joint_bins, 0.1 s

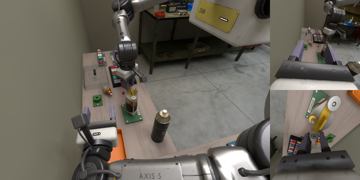R joints 69 18 -98 99 68 -79 -41, 436 -3 171, 0 0 -100, 80 60 0, 28. L joints 56 41 -76 60 -14 78 -110, 571 209 268, -12 -99 0, -99 12 0, 62. Torso joints 522. Base. Camera 542 468 591, -21 -69 -69, -96 27 3

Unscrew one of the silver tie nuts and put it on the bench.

123 129 133 130 125 123 173 76 128 128 128 128 128 128 128 168 128 128 128 128
